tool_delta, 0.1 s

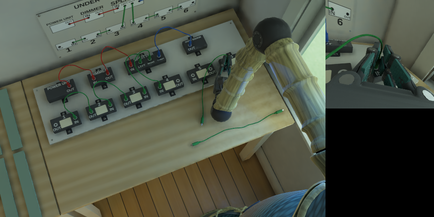R 280 1499 781, 15 -1 99, 99 1 -15, 11. Camera 1571, 0 94 35, 100 0 0

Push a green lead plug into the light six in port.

R489500500500499500489
